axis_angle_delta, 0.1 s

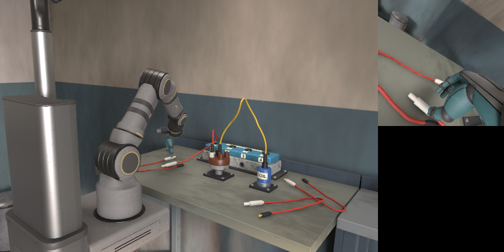R 522 227 63, 2 -2 -100, 58 81 0, 29, tips 12 18 104, 18 60 105, 3 60 105. Base. Camera -480 -706 463, 76 62 -19, 64 -77 1

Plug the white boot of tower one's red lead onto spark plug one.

position: 0.1 0.0 -0.3; gripper: 3.0; thumb: 0.0 0.0 0.0; index: 0.0 0.0 0.0; middle: 0.0 0.0 0.0
base: 0.0 0.0 0.0
